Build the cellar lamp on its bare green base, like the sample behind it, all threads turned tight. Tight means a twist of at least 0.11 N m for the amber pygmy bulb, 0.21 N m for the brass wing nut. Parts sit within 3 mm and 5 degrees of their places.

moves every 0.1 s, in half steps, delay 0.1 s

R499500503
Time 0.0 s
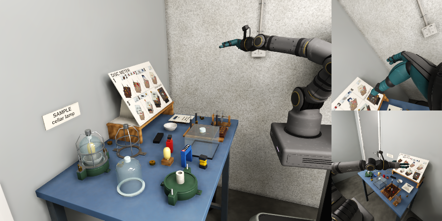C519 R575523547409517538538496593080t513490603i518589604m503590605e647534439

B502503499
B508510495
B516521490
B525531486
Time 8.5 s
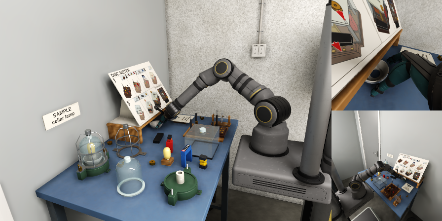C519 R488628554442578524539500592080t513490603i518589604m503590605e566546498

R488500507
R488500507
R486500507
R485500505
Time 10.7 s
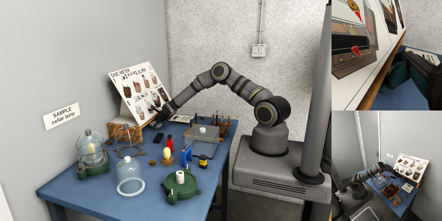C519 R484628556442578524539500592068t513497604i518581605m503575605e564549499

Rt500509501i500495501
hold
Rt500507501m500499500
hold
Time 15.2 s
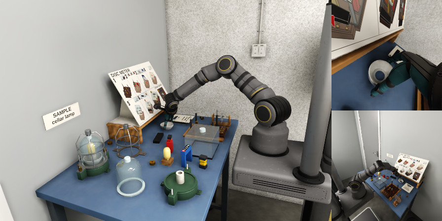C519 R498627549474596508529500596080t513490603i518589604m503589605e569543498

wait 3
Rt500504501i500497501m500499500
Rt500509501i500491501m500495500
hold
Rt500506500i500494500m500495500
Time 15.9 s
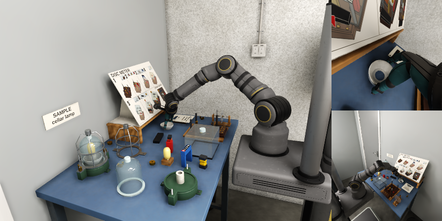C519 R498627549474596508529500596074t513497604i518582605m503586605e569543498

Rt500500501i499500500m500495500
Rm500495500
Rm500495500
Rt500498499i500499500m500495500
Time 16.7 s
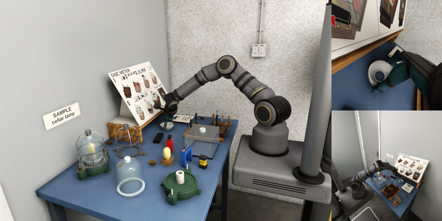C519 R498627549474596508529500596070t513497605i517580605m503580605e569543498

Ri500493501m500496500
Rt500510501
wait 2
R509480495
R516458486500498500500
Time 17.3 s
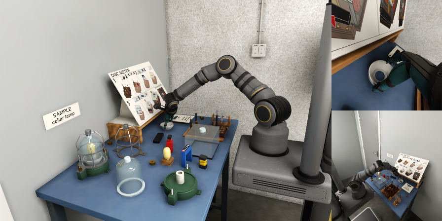C519 R499627549474596508529500596069t513498605i518580606m503580605e570542498

R516438462500494500500
R508430433500488500500
R493430405500482500500e530442455
R482430385500478500500e528444449
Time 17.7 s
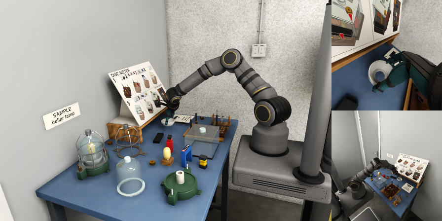C519 R500616540473596507524500597069t512498605i518580606m503580605e574533492

R476432375499474498500e525450446
R474434369499472498500e522452443
R474434369499472498500
R474434369500472500500
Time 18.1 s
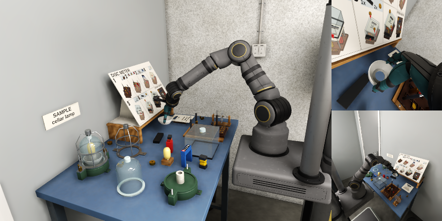C519 R496606520473596503510500600069t512498605i518580606m503580605e578525484

R471434368498472501500
R473436367498472501500
R477442366498472501500
R484450361499472498500e518480451
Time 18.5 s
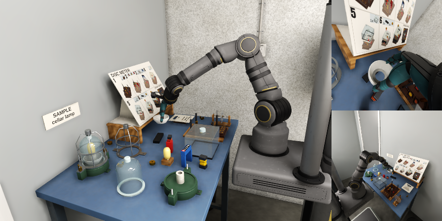C519 R492595498472596498494500600069t512498605i518580606m503580605e581520474

R495462357499472498500e519482453
R505474356499472498500e523482451
R518490355498470501500e525482446
R527504356498470501500e526484444
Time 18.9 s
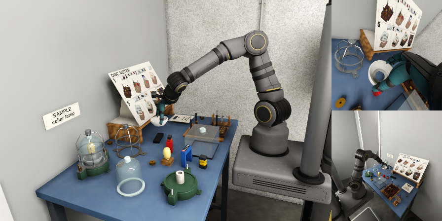C519 R492590475473596494479500598069t512498605i518580606m503580605e584517466

R534516358498472501500
R541524360500472500500
R544530363500472500500
R546532364500472500500
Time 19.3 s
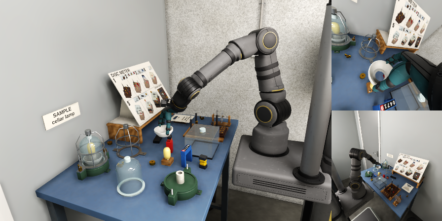C519 R498594451474596490463499593069t512498605i518580606m503580605e589515457

R544532365497472499500
R544532363497474499500
R542534370499474498500
R539536379499476498500
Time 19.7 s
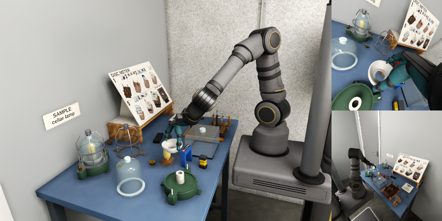C519 R506599429476596486450500587069t512498605i518580606m503580605e586516456

R530544413500482500500
R518550444
R510540475500494500500
hold
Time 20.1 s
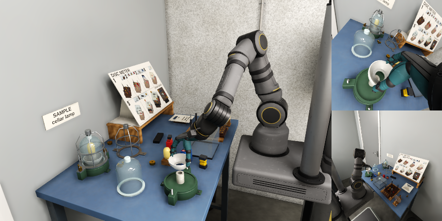C519 R510606417477596485443500582069t512498605i518580606m503580605e576519457

hold
hold
R499500503
hold
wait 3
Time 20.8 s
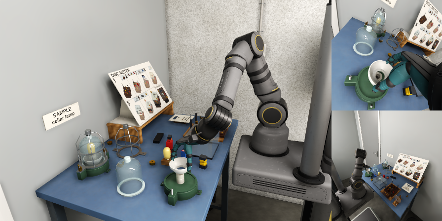C519 R510607417478596484443500582069t512498605i518580606m503580605e575519457

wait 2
R499500503496500499500
R494500506490500497500e504500511
R492502507486500497500e505500515
R494506506
R498510505
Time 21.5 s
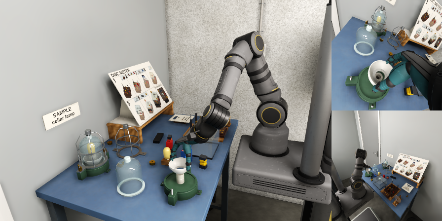C519 R509608417479596479443505582069t512498605i518580606m503580605e576519459

R499512503
R499514503
R499514503
R501514502
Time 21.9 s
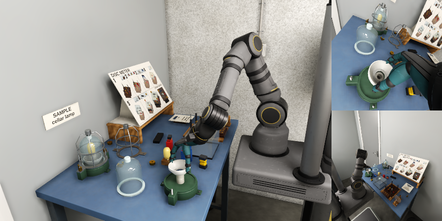C519 R509610417479595478443506582069t512498605i518580606m503580605e574520459

R501514502t501510501
R501514502
R501514502
R501514502
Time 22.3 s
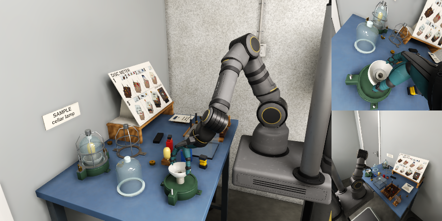C519 R509612417479595478443506582069t513498605i518580606m503580605e572521459

R501514502
R501514502
R499514503
R499514503
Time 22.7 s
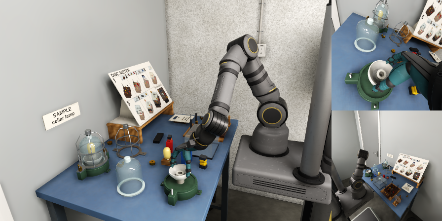C519 R509615417479595478443506582069t513498605i518580606m503580605e571522459

R499514503
R500514500
R501514502
R501514502
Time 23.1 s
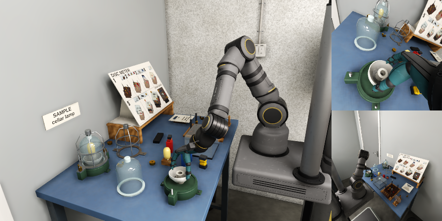C519 R509617417479595478443506582069t513498605i518580606m503580605e569523459

R501514502
R501512502
hold
hold
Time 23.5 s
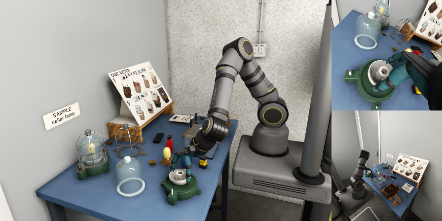C519 R509619417479595478443506582069t513498605i518580606m503580605e567524459

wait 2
R498500501
Rt500505501i500496500m500498500
Rt500501500i500499500m500499500
Rt500499500i500501500m500501500
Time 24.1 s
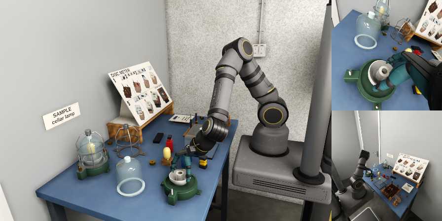C519 R509619417479595478443506582070t513497605i518580605m503580605e567524459

Rt500499500i500502500m500502500
Rt500498500i500502500m500503500
Rt500498500i500503500m500503500
Rt500496499i500505500m500507500
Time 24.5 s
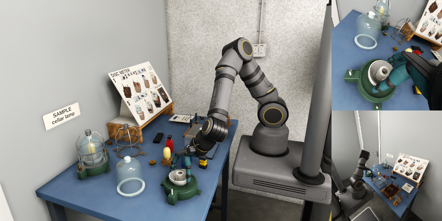C519 R509620417479595478443506582075t513495605i518582605m503582605e567524459

Ri500505499
hold
hold
Rt500499500
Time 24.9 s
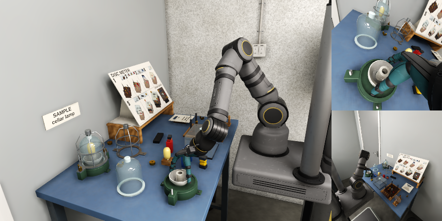C519 R509620417479595478443506582080t513490604i518588604m503588605e567524459

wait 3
R501492504t500499500i500501500m500501500
R505474509
R509458512
R511452513
R510458511e547478500
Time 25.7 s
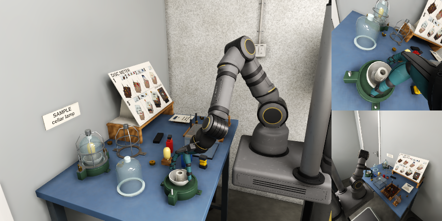C519 R509615418479595478443506582080t512490603i518589604m503589605e573520459

R507474508
hold
hold
hold
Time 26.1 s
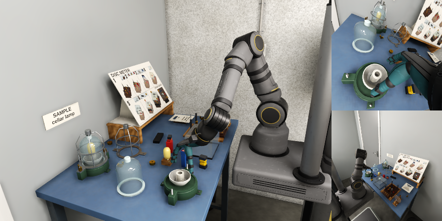C519 R511611419479595478443506582080t512490603i518589604m503589605e576519459

hold
hold
hold
R499496503
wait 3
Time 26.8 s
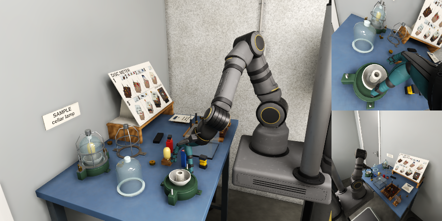C519 R511611419479595478443506582080t512490603i518589604m503589605e577519459

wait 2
Ri498500500m500490501
Ri497500500m500467491
Ri496500500m501452471
Rm502460460
Ri498500500m502480467
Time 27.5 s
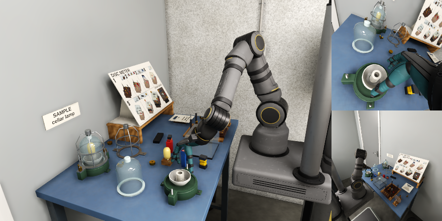C519 R511611419479595478443506582066t512490603i514589604m504547588e577519459

Rm501495483
Rm500499494
hold
R497498510502494499500t500509501i499496501m500500499
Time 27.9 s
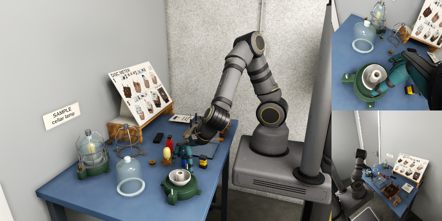C519 R511611419479595478443506582061t512490603i513589604m505537563e577519459

R493494522504482499500t500515501i499490501
R486488539508464497500t500515501i500489501
R480480556511444494500t500512500i500488500
R478480570514430493500t500505500i500489500
